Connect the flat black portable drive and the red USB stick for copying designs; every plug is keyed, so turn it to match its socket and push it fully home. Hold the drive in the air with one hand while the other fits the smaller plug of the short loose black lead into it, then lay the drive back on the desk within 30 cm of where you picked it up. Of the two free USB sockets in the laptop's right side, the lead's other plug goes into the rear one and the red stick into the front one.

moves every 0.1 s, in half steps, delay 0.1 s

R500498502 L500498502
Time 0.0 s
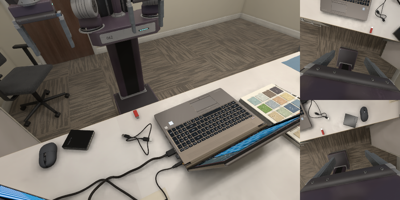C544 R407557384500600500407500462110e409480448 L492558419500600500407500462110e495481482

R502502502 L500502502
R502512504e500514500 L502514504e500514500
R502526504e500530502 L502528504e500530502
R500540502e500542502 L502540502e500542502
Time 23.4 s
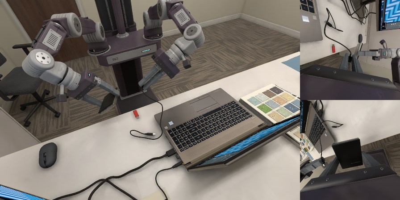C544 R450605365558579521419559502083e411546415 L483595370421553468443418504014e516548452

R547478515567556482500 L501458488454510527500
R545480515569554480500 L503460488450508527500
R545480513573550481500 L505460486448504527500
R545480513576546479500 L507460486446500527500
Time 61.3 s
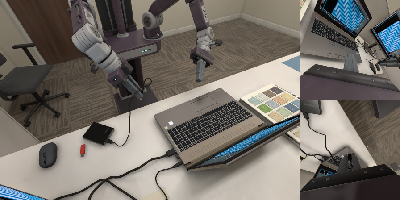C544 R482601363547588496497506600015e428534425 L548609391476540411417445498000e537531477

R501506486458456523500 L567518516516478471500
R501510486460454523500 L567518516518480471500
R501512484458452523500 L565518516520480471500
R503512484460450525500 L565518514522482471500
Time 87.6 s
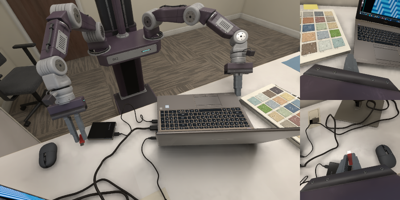C544 R426617327518586453407500464016e412539419 L594631384494571430400501510000e551562471

R570452569502452500500
R582462571502448500500
R588468572502444500500
R594478570502442500500
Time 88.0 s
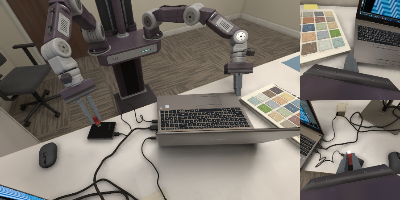C544 R442608341531587461424499435016e414529427 L594631384494571430400501510000e551562470

R596488566502444498500
R596498560500446498500
R595506554500446498500
R591514548500448500500
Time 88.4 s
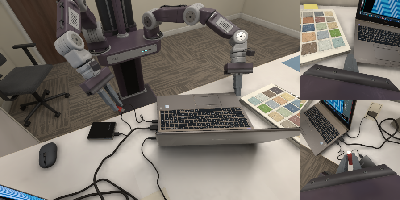C544 R462606354543587477455498411016e419527430 L594631384494571430400501510000e551562470

R587522542502452500500
R580534535500458498500
R570544529500462498500
R553552519500472498500
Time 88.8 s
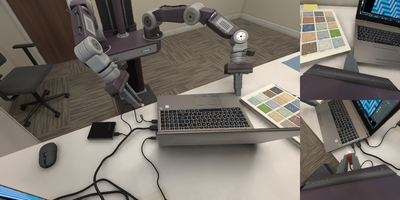C544 R480612361548587493487499401016e427533426 L594631384494571430400500510000e551562471

R537554510500482498500
R522552501
R512546499
R504538498
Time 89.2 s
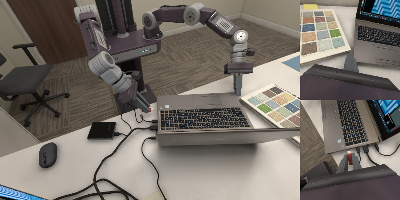C544 R487623363549587499498499400016e432542421 L594631384494571430400500510000e551562471

R502532498
R502522498
R500514498
hold
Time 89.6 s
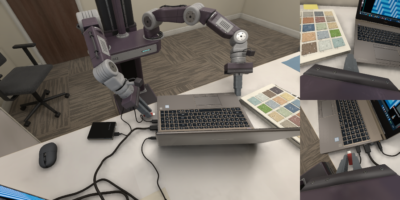C544 R488629362549587498498499400016e433546419 L594631384494571430400500510000e551562471

hold
R498498502
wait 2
R502498500500502506500
R506498498501504512500
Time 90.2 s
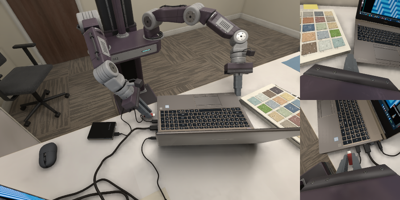C544 R488630362549587498498499400016e433547419 L594631384493571430400500510000e551562471

R510498499501506514500
R512498499501506514500
R508496499499504510500
R506498498500502506500
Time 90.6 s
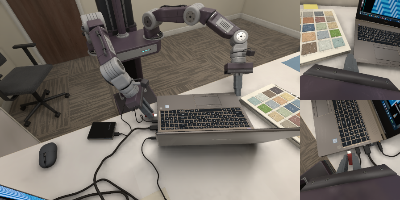C544 R491630361541591497494500400016e437550419 L594631384494571430400500510000e551562471

R504498500
R504498502
hold
R502496502
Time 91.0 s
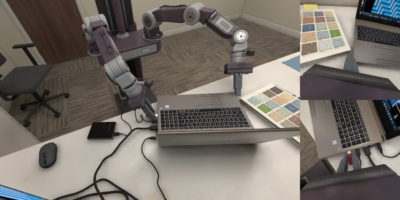C544 R492630361538592497493500400016e439551419 L594631384494571430400501510000e551562471

R502496504
R502494504
R502494506
R502492506
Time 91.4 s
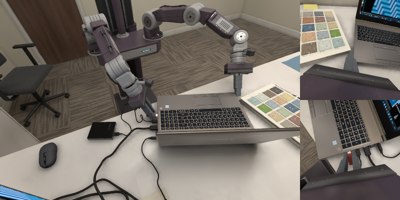C544 R492630361538592497493500400016e439551419 L594631384494571430400500510000e551562471

R504494506500498494500
R504496504501496490500
R504498502501494488500
R504498502501494488500
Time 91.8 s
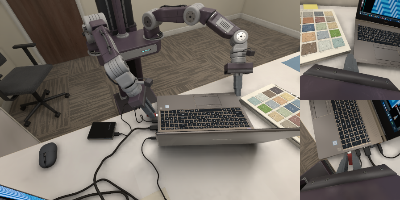C544 R492629361540592497493500400016e438550419 L594631384494571430400501510000e551562471

R506500500501494488500
R506500500501496488500
hold
hold
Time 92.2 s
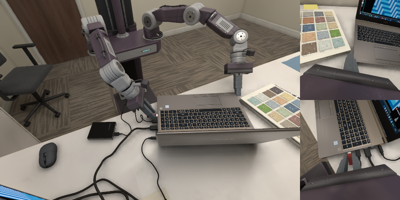C544 R492630361547588499497501400016e436552418 L594631384494571430400501510000e551562471

hold
R506498502
R510498503500498498500
R512498501
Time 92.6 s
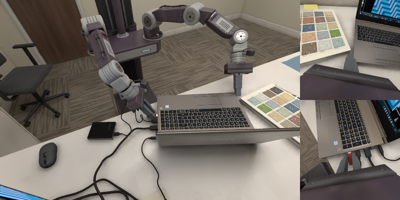C544 R492630361547588499497501400016e436551418 L594631384494571430400501510000e551562471

R514498501
R516498503
R516498503
R516498503
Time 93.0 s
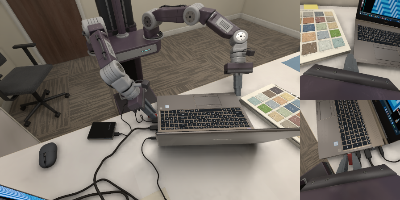C544 R494630361547588500498501400016e437553418 L594631384494571430400501509000e551562471

R516498503
hold
hold
R512498503
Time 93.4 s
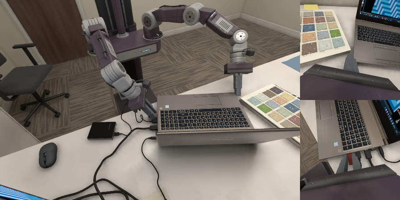C544 R494630361546589500498501400016e438554418 L594631384494571430400501509000e551562470

R510498503
R506498502
R502498502 L498498502
R502498502
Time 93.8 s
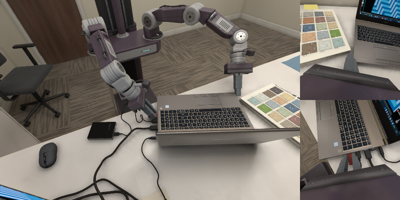C544 R494630361547588500498501400016e437553418 L594631384494571430400501509000e551562471

R500498502
hold
R498498502
L500498502
R500498502
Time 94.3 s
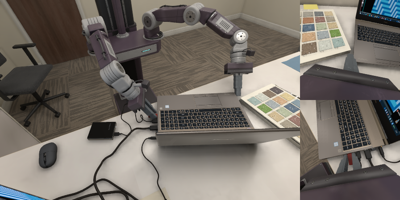C544 R494630361548588500498501400016e437553418 L594631384494571430400500510000e551562471

R502498502
hold
R502498502
L498498502
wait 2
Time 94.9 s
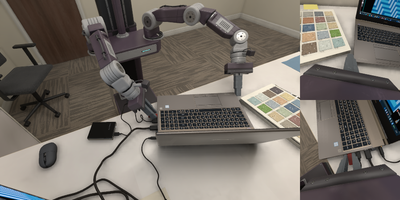C544 R494630361548588500498501400016e437553418 L594631384494571430400500510000e552562471

hold
R502498502500500498510
R502498502500500498506
hold
hold
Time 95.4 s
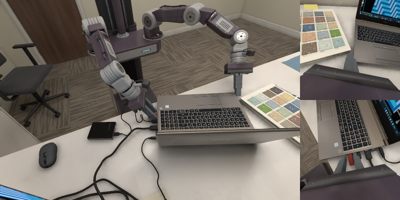C544 R494630361548588500498501400022e437553418 L594631384494571430400500510000e552562471

hold
hold
R496494502 L498496504
R492488501 L499494508
R486476501 L503490516
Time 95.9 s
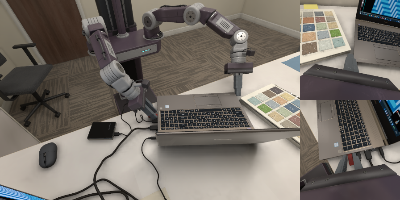C544 R494629361548587500498501400022e437553418 L594631384493571430400500510000e552562471

R478464503 L506484524
R472450504 L506476532
R470440504 L502466536
R469432508 L497454540
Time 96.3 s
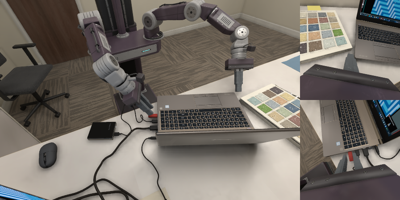C544 R490621361549587500498501400022e434547419 L596627390494571430400501510000e552558473

R469426512 L493442544
R465422516 L491436546
R461424516 L489434545
R461438514 L492444538
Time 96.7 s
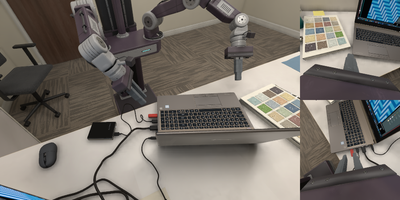C544 R483606363549587499498500400022e430538423 L595615398494571430400501509000e550546479

R469456510 L492460526
R482476507 L495478514
R492490503 L497490508
hold
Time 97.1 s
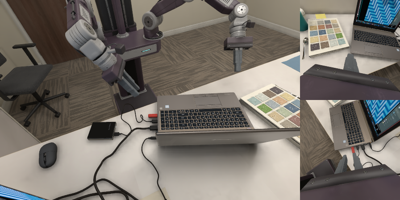C544 R478598365549587500498501400022e426533426 L594608403494571430400501510000e548538483

hold
hold
L498498500498500500540
hold
L498498502500500500500
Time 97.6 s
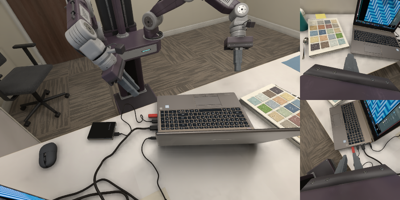C544 R478598365548587500498501400022e426532426 L594608403494571430400501510000e548538483

hold
hold
hold
hold
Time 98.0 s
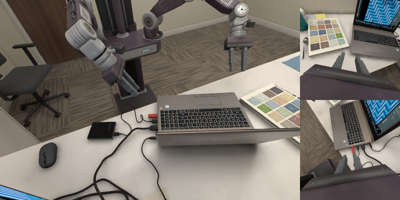C544 R478598365548588500498501400022e426533426 L594608403493571430400500510040e548538483

hold
hold
hold
hold
hold
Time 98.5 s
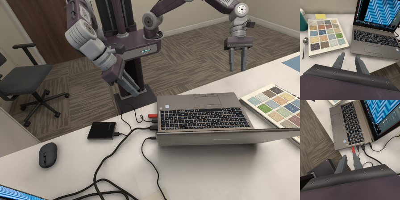C544 R478598365548587500498501400022e426533426 L594608403493571430400500510040e548538483

hold
hold
hold
hold
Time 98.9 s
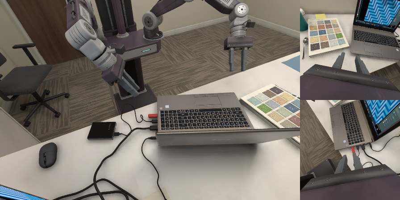C544 R478598365548587500498501400022e426533426 L594608403493571430400500510040e548538483

hold
hold
hold
hold
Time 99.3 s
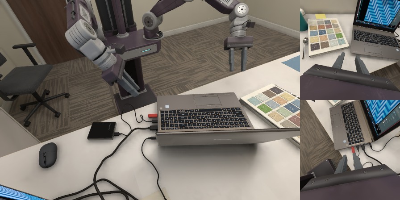C544 R478598365548587500498501400022e426533426 L594608403493571430400500510040e548538483

done
